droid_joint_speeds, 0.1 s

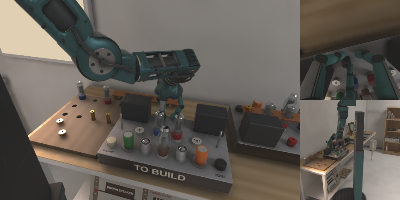R joints 71 25 59 40 -86 86, 285 -393 86, 0 0 -100, -94 -33 0, 32, tips 0 -23 153, 20 12 153, -24 14 154. Torso joints 835. Base. Camera -250 -203 497, 83 -19 -52, -21 -98 2

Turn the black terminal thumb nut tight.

[-0.04, -0.12, 0.19, 0.01, -0.03, 0.08, 0.79, 0.000, 0.000, 0.000, 0.000, 0.000, 0.000, 0.000, 0.000, 0.000, 0.000, 0.000, 0.000, 0.00]
